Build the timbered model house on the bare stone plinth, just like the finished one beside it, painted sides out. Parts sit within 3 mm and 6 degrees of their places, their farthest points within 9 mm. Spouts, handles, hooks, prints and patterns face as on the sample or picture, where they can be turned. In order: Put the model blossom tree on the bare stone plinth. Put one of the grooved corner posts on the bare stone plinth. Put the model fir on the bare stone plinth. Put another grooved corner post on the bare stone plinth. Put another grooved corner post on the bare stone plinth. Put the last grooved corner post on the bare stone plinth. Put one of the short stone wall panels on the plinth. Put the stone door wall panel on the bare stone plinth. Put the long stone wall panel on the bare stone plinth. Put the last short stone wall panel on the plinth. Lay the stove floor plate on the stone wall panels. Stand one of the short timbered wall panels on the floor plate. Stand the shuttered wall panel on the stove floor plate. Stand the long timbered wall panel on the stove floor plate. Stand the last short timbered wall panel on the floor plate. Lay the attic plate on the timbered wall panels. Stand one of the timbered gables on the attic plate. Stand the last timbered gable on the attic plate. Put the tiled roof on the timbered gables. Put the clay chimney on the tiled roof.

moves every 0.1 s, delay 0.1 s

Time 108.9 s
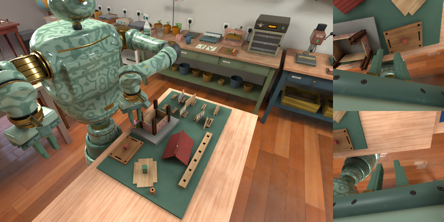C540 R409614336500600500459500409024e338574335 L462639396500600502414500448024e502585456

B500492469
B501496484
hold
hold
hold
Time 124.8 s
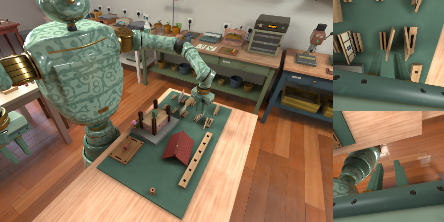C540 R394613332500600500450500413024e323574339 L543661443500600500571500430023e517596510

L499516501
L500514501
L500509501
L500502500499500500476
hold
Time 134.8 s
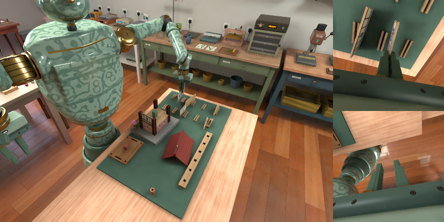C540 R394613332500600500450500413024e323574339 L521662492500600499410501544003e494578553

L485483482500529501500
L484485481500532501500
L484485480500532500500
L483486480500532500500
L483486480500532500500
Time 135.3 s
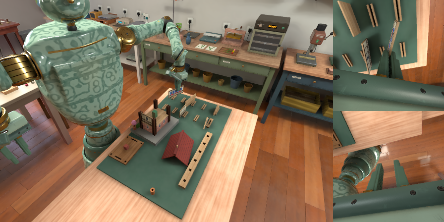C540 R394613332500600500450500413024e323574339 L513653482500600500447500585003e496580551

L484486480500532500500
L484486481500531501500
L483486480500532501500
L484486480500532500500
L484486480500531500500
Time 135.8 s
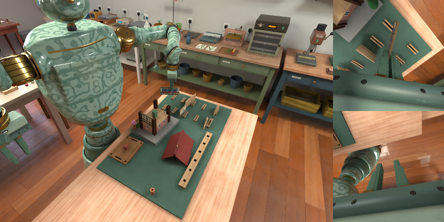C540 R394613332500600500450500413024e323574339 L505646472500600500501500600003e502587545

L483486481500532500500e514512479
L483486480500532500500e515509476
L484486480500532500500
L484486480500531501500
L483486480500531501500
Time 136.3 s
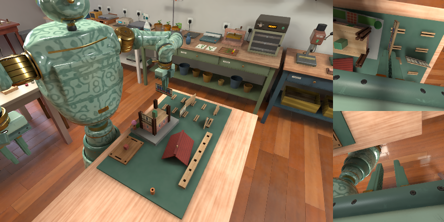C540 R394613332500600500450500413024e323574339 L495637460501600500563500577003e510593532

L483486481500532500500
L484486481500532500500
L484487481500531501500
L484489480499531501500
L483492480499532500500e506495467
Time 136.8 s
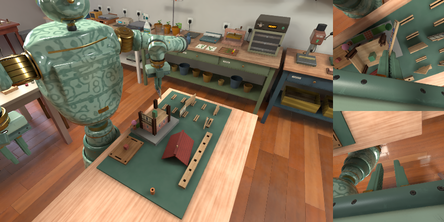C540 R394613332500600500450500413024e323574339 L486630449500600500596500527003e517595513

L483495480500532500500e506491469
L484499481500531500500e503498470
L483503481499531501500e500503471
L484506482499531501500e498507472
L486508483499528500500
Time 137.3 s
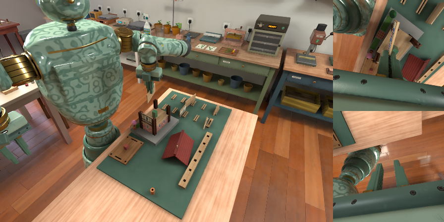C540 R394613332500600500450500413024e323574339 L477629438500600500594500467003e519594496

L489511488500520500500
L493513493500512500500
L497508497499506500500
hold
hold
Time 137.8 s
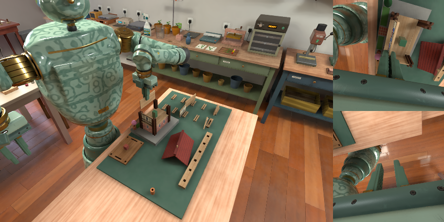C540 R394613332500600500450500413024e323574339 L473634433500600499581499442003e517601487

hold
L500501500
L500503501
L500505501501499500500
L499505501
L499504501500499500500
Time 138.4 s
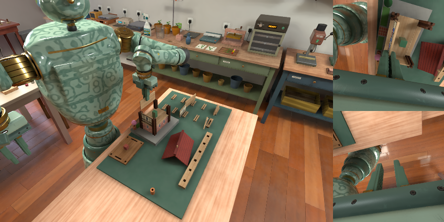C540 R394613332500600500450500413024e323574339 L473635434500600500582500442003e517602487

L500504501
L500505500
L500505500
L500505500
L499504501
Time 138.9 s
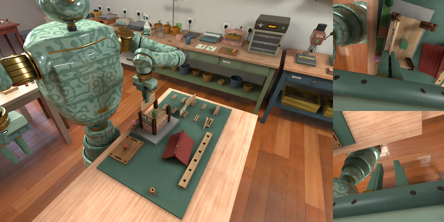C540 R394613332500600500450500413024e323574339 L473638434500600500582500443003e517604488

L499503501
hold
L500500500
hold
hold
L500507500
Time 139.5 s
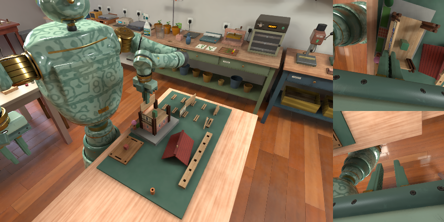C540 R394613332500600500450500413024e323574339 L473640434500600500582500443003e516606488

L500514500
L500518501
L500518501500501500500
L500514500
L500509500
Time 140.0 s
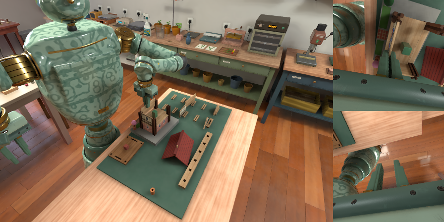C540 R394613332500600500450500413024e323574339 L473647434500600500582500443003e514612490

L500507500
L500506501
L499503501
L499501500500500500521
hold
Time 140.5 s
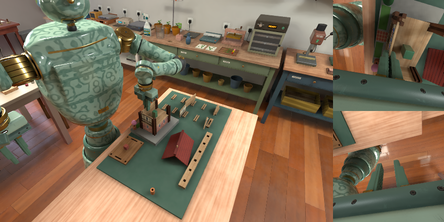C540 R394613332500600500450500413024e323574339 L473651434500600500582500442003e513615491

L500500500
hold
L500498501
L500489501
L501480501500498500500
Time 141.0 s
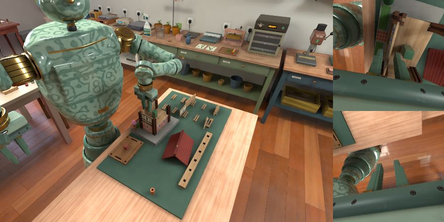C540 R394613332500600500450500413024e323574339 L473651434500600500582500442024e513615491

L506476505500491500500
L513478511500482500500
L520487515500473500500
L523496518500468500500
L524501519500467500500
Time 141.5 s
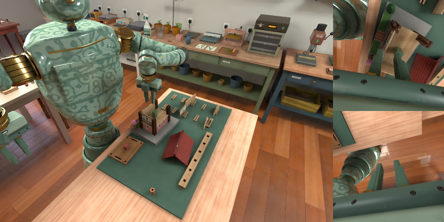C540 R394613332500600500450500413024e323574339 L477641437500600500591500459024e517604497

L525502519500467500500
L525502519501467499500
L524502520501467499500
L524503519500466500500
L524503519500467500500
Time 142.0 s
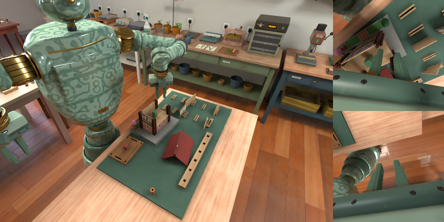C540 R394613332500600500450500413024e323574339 L492642448500600500596500528024e516598516

L524502519500467500500
L524502519500467500500
L524502519501467499500
L523502519501467500500
L524503519500467500500
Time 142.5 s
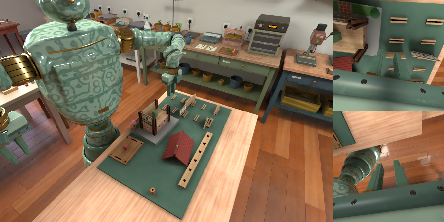C540 R394613332500600500450500413024e323574339 L505643459500600500559500580024e511593531

L524503519500467499500
L524505519500467499500
L524508519500468500500
L524511519500467500500
L524514519501467499500
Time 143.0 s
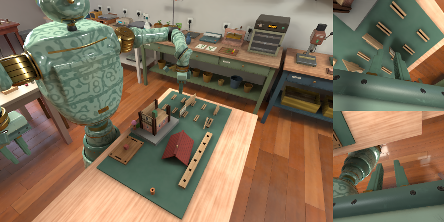C540 R394613332500600500450500413024e323574339 L517646468500600499506501600024e505589541

L524516519501467499500
L524517519500467499500
L523517518500468500500
L521518516500471500500
L515518512500479499500
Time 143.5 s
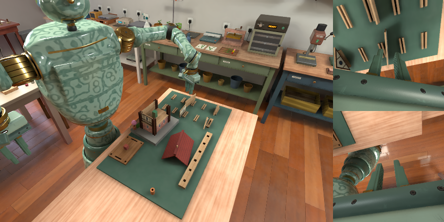C540 R394613332500600500450500413024e323574339 L531654478500600500445500584024e502588544

L509517508500487499500
L504510504
L501503501500499500500
hold
L499499500
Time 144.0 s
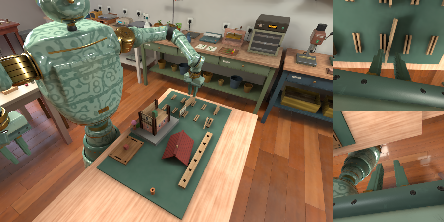C540 R394613332500600500450500413024e323574339 L537662483500600500423500564024e502589544

L499500500
L499507500
L500514499
L500516500
L499514500500500499500
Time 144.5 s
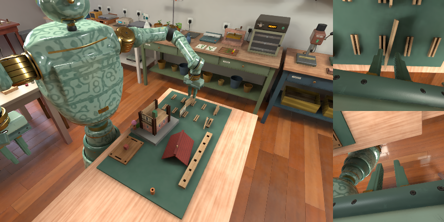C540 R394613332500600500450500413024e323574339 L537666483500600499424500565024e503590544

L500508501
L500502500500500500476
hold
hold
hold
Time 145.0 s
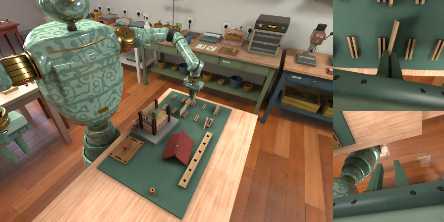C540 R394613332500600500450500413024e323574339 L537669483500600500424500565003e503591543

L499498501
L499492501
L500483500
L500473499500501500500
L498465497500504500500
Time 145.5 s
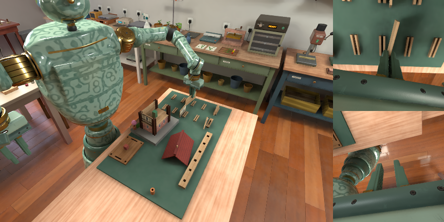C540 R394613332500600500450500413024e323574339 L537664483500600500424501565003e503590544

L492465490501514500500
L486468482501525500500
L483475478500531501500
L482481477500533501500
L482485478500532501500
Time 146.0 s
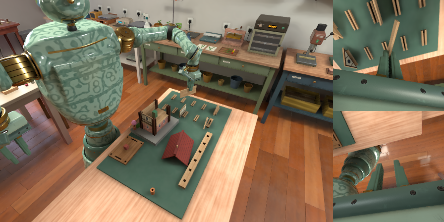C540 R394613332500600500450500413024e323574339 L532648476501600500449500586003e504588543

L483485478500532501500
L483485477500532500500
L482485477500532500500
L482485477500532500500e511502480
L483485478500532501500
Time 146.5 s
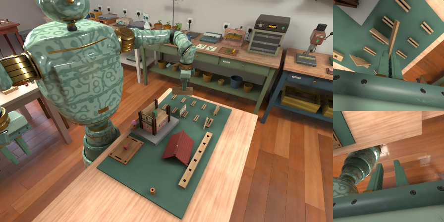C540 R394613332500600500450500413024e323574339 L521639462501600500515500599003e509592534

L483484478500532501500
L482486477500532500500
L482488477499532500500
L482490478500532501500
L483493478500532501500
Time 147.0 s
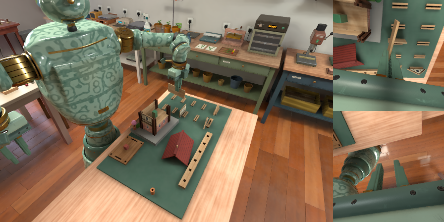C540 R394613332500600500450500413024e323574339 L511632450501600500570500571003e515593522

L483496477500532500500
L482498477499532500500
L482499478499533501500
L482500478500533500500
L482500478500532500500e502503472
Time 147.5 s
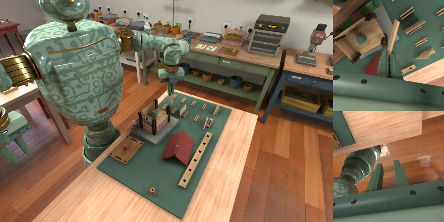C540 R394613332500600500450500413024e323574339 L503630438500600500598500522003e518596506

L482500477499532500500e500502471
L483500478499531500500e499501472
L484502480500530500500e499502475
L485503481500528500500e498504476
L488507485499521501500e497505483
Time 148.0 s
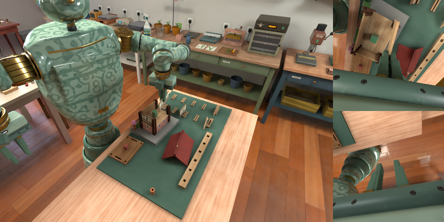C540 R394613332500600500450500413024e323574339 L493631425501600500590499457003e518597491

L492510491499513501500
L497507497499506500500
L499502500
L500499500500500500500
hold
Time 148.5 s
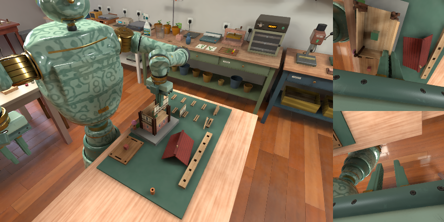C540 R394613332500600500450500413024e323574339 L490634421500600499582499442003e517600486

hold
L500502501501500500500
L500504501
L500504501501500499500
L500504501502500499500
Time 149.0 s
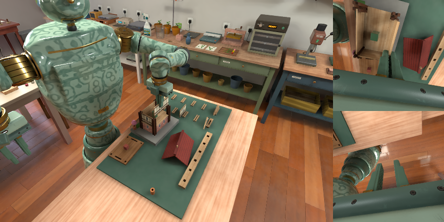C540 R394613332500600500450500413024e323574339 L490635421500600500582500442003e517601485

L499505501
L499505500
L500504500
L500504501
L500505501
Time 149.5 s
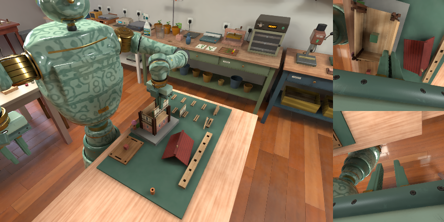C540 R394613332500600500450500413024e323574339 L490638421501600502581501442003e517602485

L500504500
L499502500
hold
L500500501
hold
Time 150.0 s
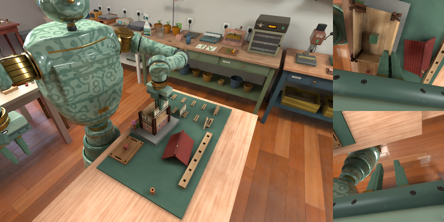C540 R394613332500600500450500413024e323574339 L490639421501600502582500442003e516603485

hold
hold
L500507500
L500514500
L499517501
L499518501
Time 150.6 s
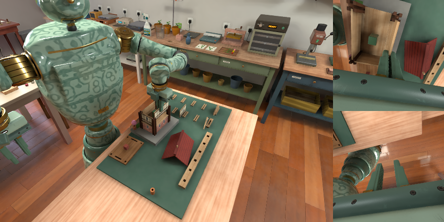C540 R394613332500600500450500413024e323574339 L490643421501600502582501442003e516606486

L499515500
L500510500
L500506501
L500506501
hold
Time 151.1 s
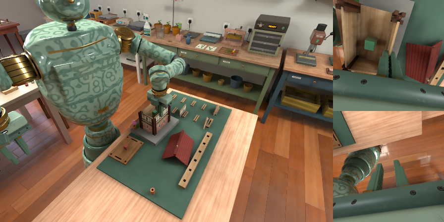C540 R394613332500600500450500413024e323574339 L490650422501600502582501442003e514612487

L500501500500500500521
hold
hold
hold
L499498501
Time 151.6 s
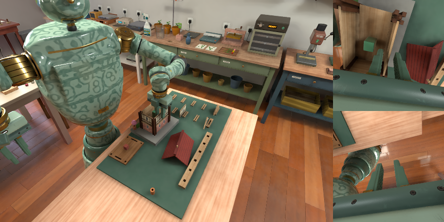C540 R394613332500600500450500413024e323574339 L490651421501600502582500442024e514613487

L499490501
L501481501500498500500
L503475503500491500500
L506475507500483500500
L509484511500475500500
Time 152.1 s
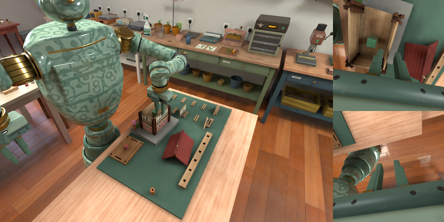C540 R394613332500600500450500413024e323574339 L491644422501600502585500447024e516606487

L510494512500470500500
L511499513500467500500e503494519
L512500513500467500500
L512501513500468500500
L512501513500467500500
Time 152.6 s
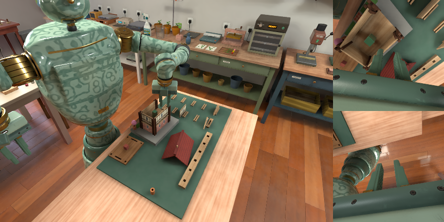C540 R394613332500600500450500413024e323574339 L496640429500600502600500500024e518599496

L511500514500467500500
L511500513500468500500
L511500513500468500500
L511500513500468500500
L511501513500467499500
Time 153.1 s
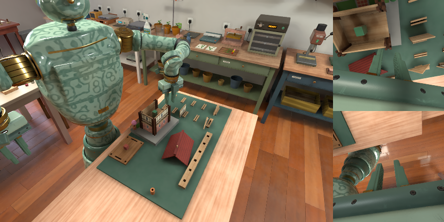C540 R394613332500600500450500413024e323574339 L502640435498600501584501554024e518595506

L511502513500467499500
L512504513500468500500
L512507514500468500500
L511509514500467500500
L511511513500467500500
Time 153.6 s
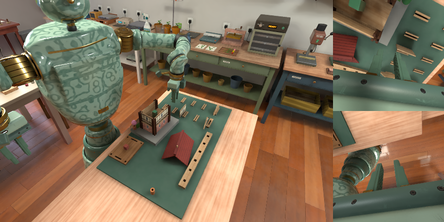C540 R394613332500600500450500413024e323574339 L509643443499600499531501595024e517593515

L511512513501468499500
L511513514501468499500
L511513513500468500500
L512513513500467500500
L512514514500467499500
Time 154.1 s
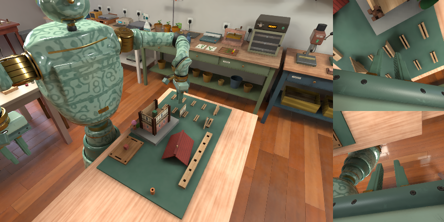C540 R394613332500600500450500413024e323574339 L515649450499600499469501595024e514593523

L511514513500468499500
L511514512500469500500
L510515512500471500500
L507515509500479499500
L504515506500488499500
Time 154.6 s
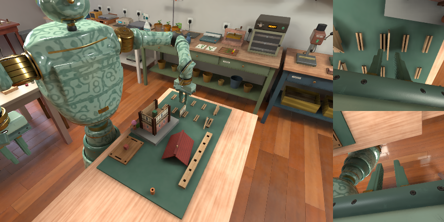C540 R394613332500600500450500413024e323574339 L522658457500600499420501560024e512593529

L502509503500495500500
L500503501
L500500500500500500500
hold
L499500500
L499506500
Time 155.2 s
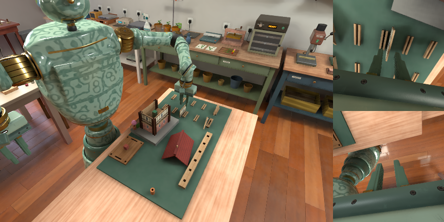C540 R394613332500600500450500413024e323574339 L523662458500600499414501551024e511594529

L500513500
L500515500
L500514500
L500508500
L499502501500500500476
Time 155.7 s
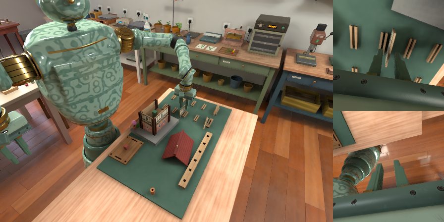C540 R394613332500600500450500413024e323574339 L523668458500600499414501551024e511596528

hold
hold
hold
L500498500
L500491500
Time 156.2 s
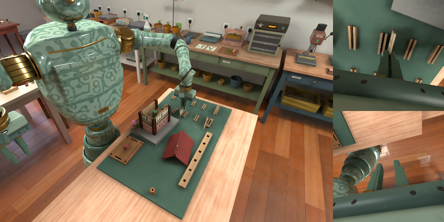C540 R394613332500600500450500413024e323574339 L523669458500600499414501551003e511597528

L499482500500499499500
L495472498500493500500
L489464495500486500500
L482459492501477500500
L476457489501470501500
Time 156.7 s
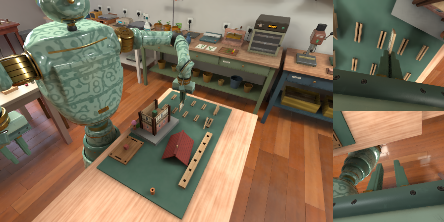C540 R394613332500600500450500413024e323574339 L519655457501600499407501537003e511593529

L474457488500467501500
L473460488500466501500
L473466488500466501500
L473473488501466501500
L473482488500465501500
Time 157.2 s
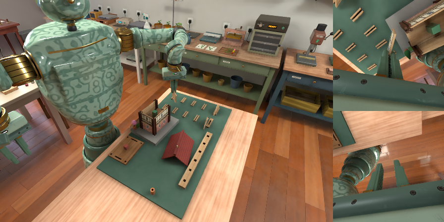C540 R394613332500600500450500413024e323574339 L505634450501600499403501475003e514586523

L473491489500466500500
L474497489500467500500
L477502490500470501500
L482507492499477501500
L488510495499485500500
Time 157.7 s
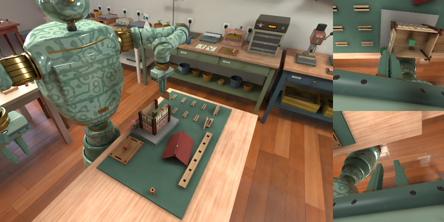C540 R394613332500600500450500413024e323574339 L492631444500600500435500424003e518580513

L495507498
L498503500500498501500
hold
L500499501500500500500
hold
L500501500
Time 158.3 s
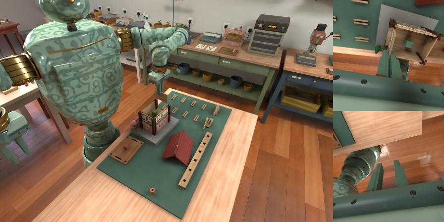C540 R394613332500600500450500413024e323574339 L490634444500600500442500418003e518581510

L500504500
L500505500
L500505500
L500505500
L499504501
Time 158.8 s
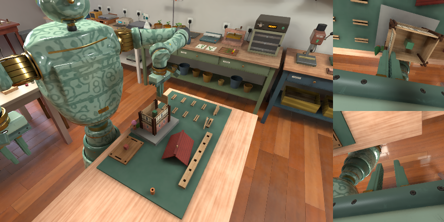C540 R394613332500600500450500413024e323574339 L490636443500600500442500418003e518582510

L499504501
L500504500
L500505500
L500504500
L500502501
